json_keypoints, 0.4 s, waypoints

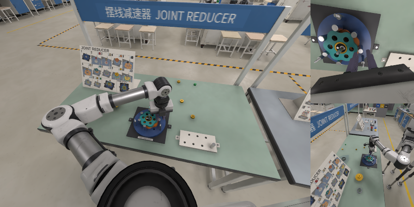R 612 -95 881, 0 0 -100, 0 -100 0, 25. Base. Head -9 49. Camera 247 -11 1425, 65 -10 -75, -15 -99 0
{"arm": {"points": [611.7, -94.3, 1001.3, 612.0, -72.3, 881.2, 612.0, -116.8, 881.3]}, "base": [0.0, 0.0, 0.000], "head": [-0.149, 0.849]}

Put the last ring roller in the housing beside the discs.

{"arm": {"points": [567.9, -154.1, 1006.2, 568.3, -128.1, 886.4, 568.2, -178.7, 886.1]}}
